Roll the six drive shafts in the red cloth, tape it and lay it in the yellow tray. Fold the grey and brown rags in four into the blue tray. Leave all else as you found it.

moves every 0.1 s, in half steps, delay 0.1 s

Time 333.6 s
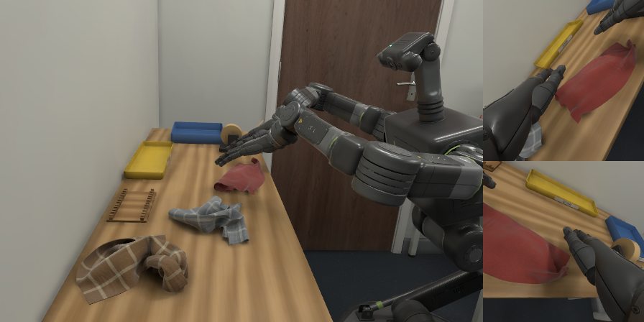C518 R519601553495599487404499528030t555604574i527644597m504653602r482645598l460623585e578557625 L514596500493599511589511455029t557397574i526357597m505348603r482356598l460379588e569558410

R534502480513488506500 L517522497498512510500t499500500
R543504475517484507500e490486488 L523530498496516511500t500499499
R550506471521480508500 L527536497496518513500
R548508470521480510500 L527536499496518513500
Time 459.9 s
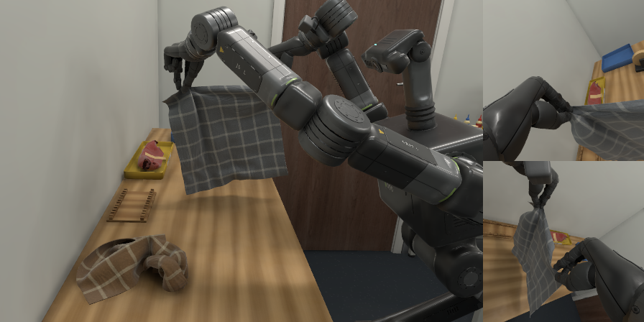C518 R521534489485598510417482553000t516538625i527553626m506550626r490543556l478542551e565503548 L468535485478591535548541423000t513462625i524453624m505449627r490458556l478458551e544540412

R505498440500494500500 L501498439498502500500e506500467
R505498438500494500500 L501498439
R505498440500494500500e499496449 L501496439498502500500
R505498442500494500500 L501498437496502499500
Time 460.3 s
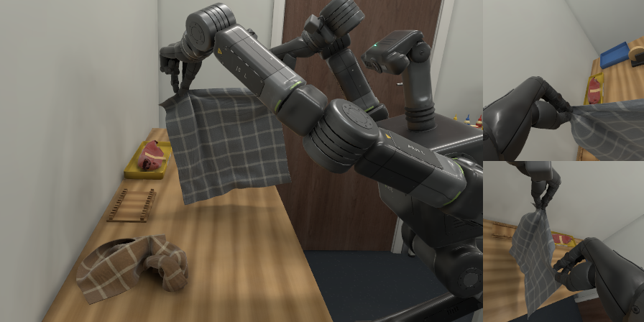C518 R521535477485598509416482551000t516539625i527553626m506550626r490543556l478542551e564503538 L468535473480591535547541422000t513462625i524453624m505449627r490458556l478458551e545540405

R507498442498494500500 L503498440
R505498442498492498500 L503500442498502500500
R505498442 L501500441498502500500
R504500446500494500500 L500500445496502499500
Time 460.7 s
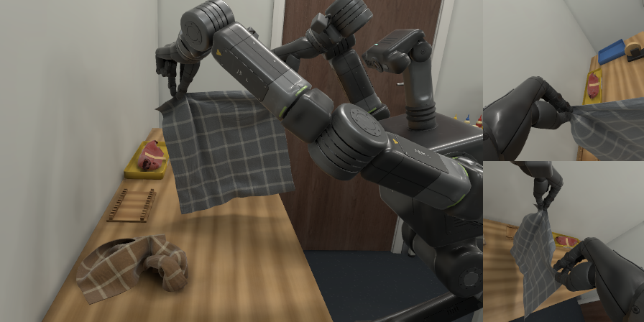C518 R521534465485599509414483548000t516539625i527553626m506550626r490543556l478542551e564502527 L468535461481592534545539420000t513462625i524453624m505449627r490458556l478458551e546541399

R504506456 L502502454
R504510468500496500500 L502508468498500500500
R503518482 L501518482496500499500
R503524494e482514497 L501524496
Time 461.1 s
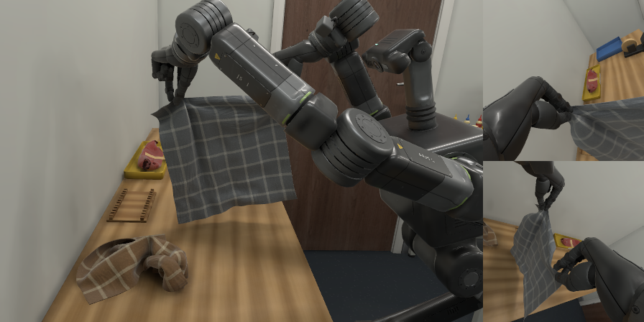C518 R521536456485598509413482546000t516539625i527553626m506550626r490543556l478542551e564504519 L469536452482593533545538419000t513462625i524453624m505449627r490458556l478458551e547542395

R503528507498500500500e472520507 L499528506496500499500
R504530511498502500500e474518511 L498530510496498497500
R504530513 L500530512
R503530515 L501530514498498500500
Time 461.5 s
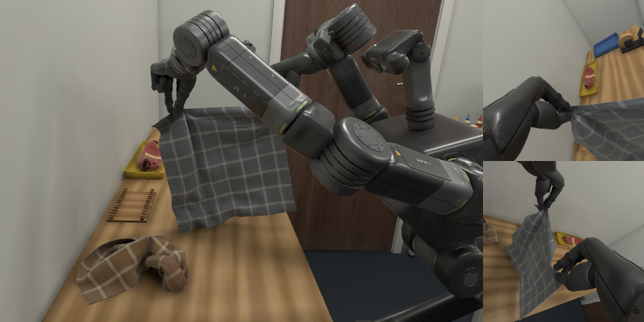C518 R521543457485598508414483548000t516539625i527553626m506550626r490543556l478542551e560506519 L468543453484594531545535418000t513462625i524453624m505449627r490458556l478458551e546545394

R503528519500500498500e495502517 L501530516
R502528523500502498500e497500518 L500528520496498499500
R504524525 L500526524
R503524529 L501522529e495504507
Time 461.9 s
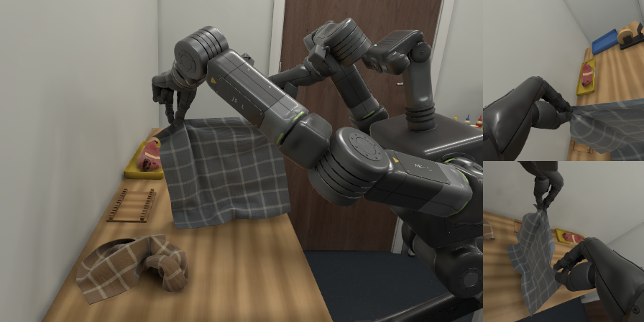C518 R521549461485598509415483549000t516539625i527553626m506550626r490543556l478542551e559507523 L468549456484594530546534418000t513462625i524453624m505449627r490458556l478458551e546549392

R503524529 L499524530498498500500
R503524529498500498500 L499524530
R503526529 L499526528498498500500
R501524529500502498500 L499524526
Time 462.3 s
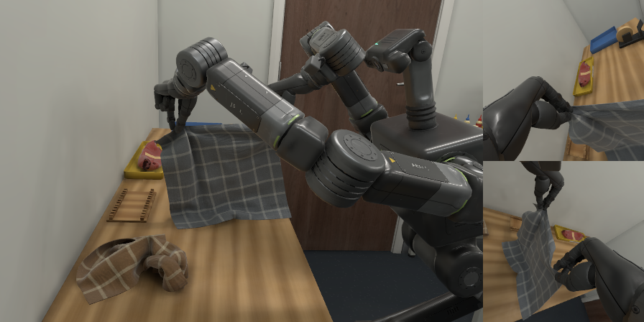C518 R521554466486599508415483550000t516539625i527553626m506550626r490543556l478542551e557507528 L468554462484594529546533418000t513462625i524453624m505449627r490458556l478458551e545550393

R503524529 L499522528498498500500
R503524529 L499522528498498500500
R503524529 L501524529
R501524529498500498500 L499524528498498500500
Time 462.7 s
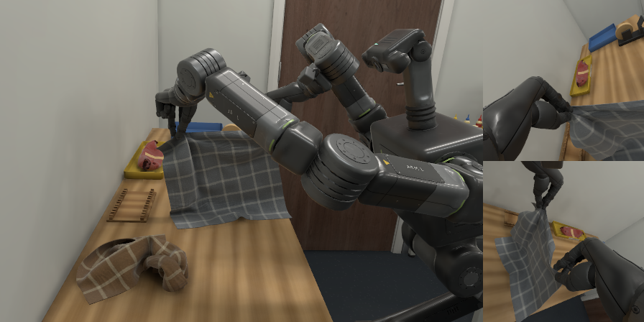C518 R520559472486599509415483551000t516539625i527552626m506550626r490543556l478542551e555509533 L468559468485595528547531417000t513462625i524453624m505449627r490458556l478458551e544553395

R501524529 L499524528496498499500
R503524529 L499524528
R503524527500500500500 L499524528
R503524527500502498500 L499524526498498500500
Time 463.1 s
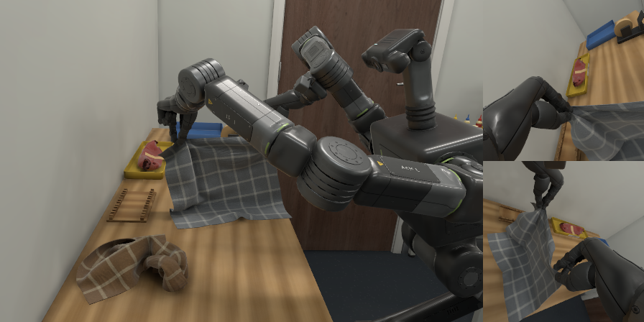C518 R520564478486599508416484551000t516539625i527552626m506550626r490543556l478542551e553511538 L467565473486595526547530417000t513462625i524453624m505449627r490458556l478458551e542555398

R503524529 L499524526
R503524529 L499522526498498500500e495502515
R501524527498500500500 L499522528
R501524527 L499522526498498500500
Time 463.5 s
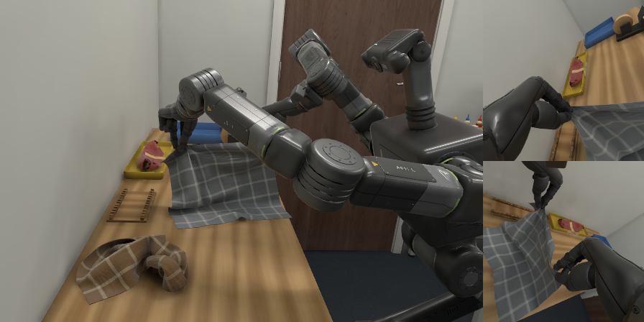C518 R519570484487599508416485552000t516539625i527552626m506550626r490543556l478542551e552513543 L467570479486596525548528417000t513462625i524453624m505449627r490458556l478458551e541556401

R503524527 L499522526498498500500
R503524529500500498500 L499522526
R503524527500502498500 L499522526498498502500
R501524527e498508522 L499524526498498500500
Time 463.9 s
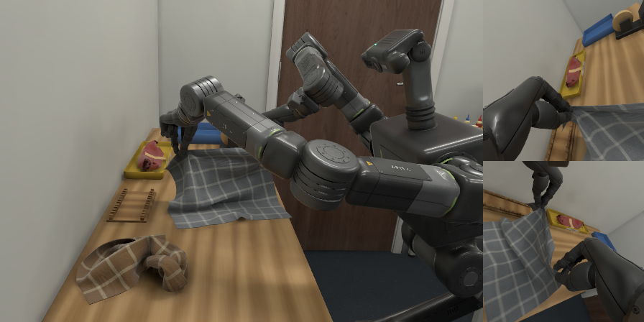C518 R519575489488599508417485553000t516539625i527552626m506550626r490543556l478542551e551515548 L466575485487596524549527417000t513462625i524453624m505449627r490458556l478458551e540558404

R502522523 L500522522498498500500
R502516521 L499518518
R503512515500500498500 L499510514
R504508509 L501506508
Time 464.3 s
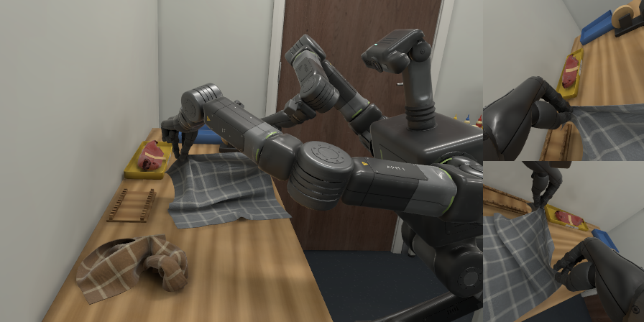C518 R519579494488599508417485554000t516539625i527552626m506550626r490543556l478542551e550516552 L466580490487597523549526417000t513462625i524453624m505449627r490458556l478458551e539559408

hold
R504500501
hold
hold
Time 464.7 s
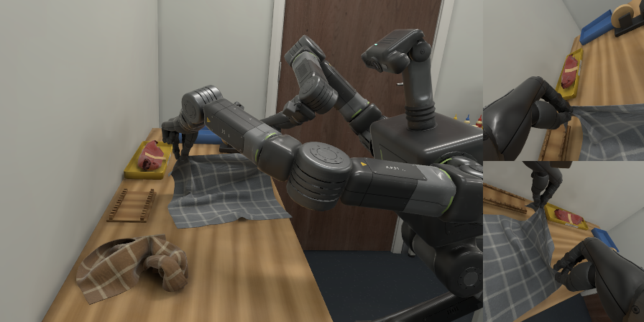C518 R519580495488599508417486555000t516539625i527552626m506550626r490543556l478542551e550517553 L466580491487597523549526417000t513462625i524453624m505449627r490458556l478458551e539560409

R504500499
hold
hold
hold
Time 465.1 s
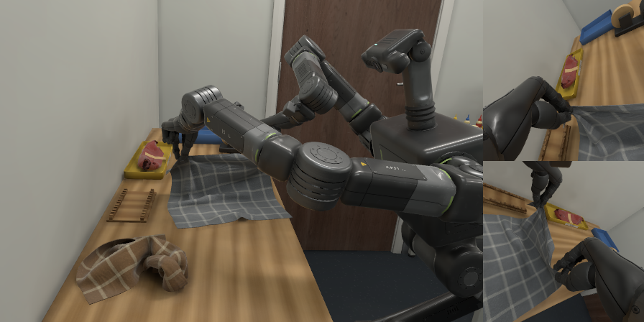C518 R519580495488599508417486555000t516539625i527552626m506550626r490543556l478542551e550517553 L466580491487596523549526417000t513462625i524453624m505449627r490458556l478458551e539560409

hold
hold
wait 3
R502502498 L500502500498498500500
R502506498498500500500 L498506502498500500500
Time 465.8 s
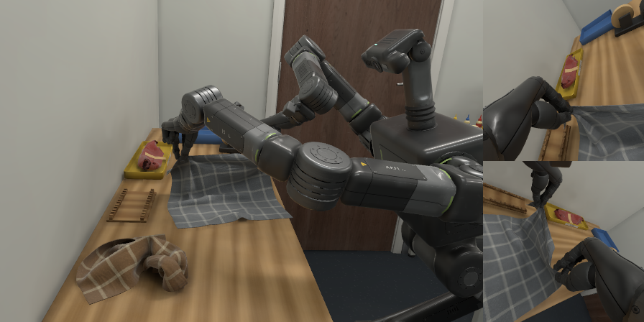C518 R519580495488599508417486555000t516539625i527552626m506550626r490543556l478542551e550517553 L466580491487596523549526417000t513462625i524453624m505449627r490458556l478458551e539560409

R502514500498500498500 L497512506498500500500
R502518502498500498500 L496516509496502499500
R500520502498500498500 L496518511
R500520502498502498500 L498518510496502499500
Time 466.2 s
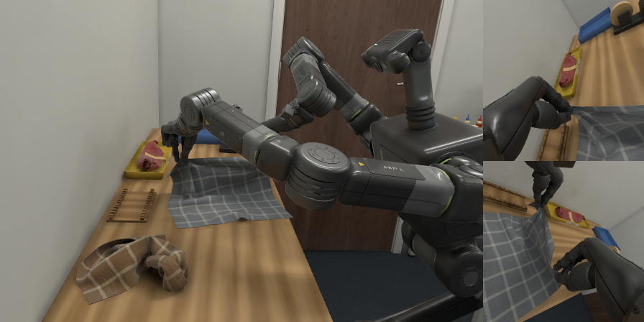C518 R518583495489599507418487555000t516539625i527552626m506550626r490543556l478542551e549518554 L466583492488597521549524416000t513462625i524453624m505449627r490458556l478458551e538561411

R500522502498502498500 L496518509
R500520500498502498500 L496518509496502499500
R502516500 L497514508
R502510500498500498500 L499508504498500500500
